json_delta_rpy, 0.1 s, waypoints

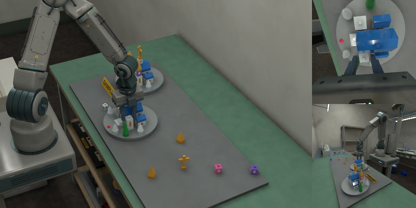R 430 7 917, 0 1 -100, 100 1 0, 34. Base. Camera -89 -1307 2052, 35 71 -61, 90 -44 0

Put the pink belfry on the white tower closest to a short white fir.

{"arm": {"position": {"x": 18.2, "y": -31.1, "z": 30.0}, "rotation": {"roll": -0.3, "pitch": 0.1, "yaw": 0.1}}, "base": {"forward": 0.1, "left": 0.0, "turn_left": 0.1}}
